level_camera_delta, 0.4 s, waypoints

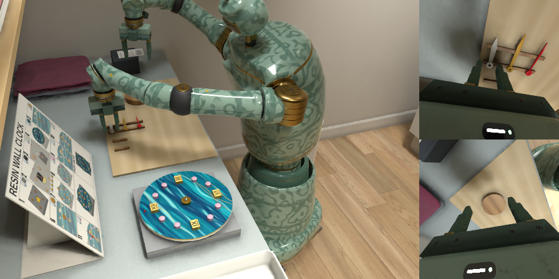R -276 657 1414, -1 100 0, 100 1 -10, 80. L -337 784 1107, 1 100 -1, 95 0 31, 31. Base. Camera 820, 0 60 80, 100 -1 0

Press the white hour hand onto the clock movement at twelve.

R500500500 L500507500500500500500 B500500500
